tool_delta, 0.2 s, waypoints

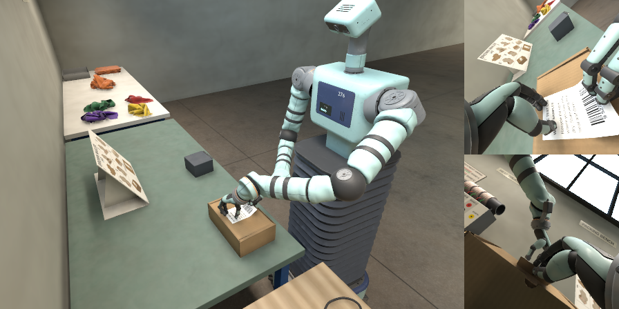R 50 698 821, -56 53 -64, -47 -84 -29, 0, tips 12 34 104, 18 45 104, 4 45 105. L -32 703 773, -1 100 0, 85 1 -52, 31, tips 13 -17 104, 18 -60 106, 4 -61 105. Base. Camera 1576, -2 50 87, 100 4 0

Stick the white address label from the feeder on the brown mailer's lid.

R499501500500500500505t501496500i500504500m500504500 L501501501499500498501t500500500i500499500m499498501 B500500500
